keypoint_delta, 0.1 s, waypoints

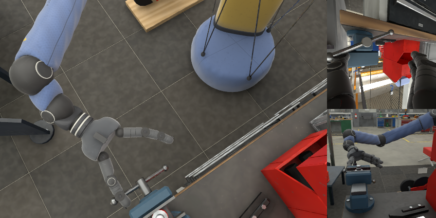R -43 637 32, 82 27 -51, 54 -3 84, 152, tips 0 -98 174, 15 90 178, -15 90 178. Camera 1586, 0 96 28, 100 0 0

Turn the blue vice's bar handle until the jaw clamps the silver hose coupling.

R497503501498504500501493498t500495498i500500500m500500500
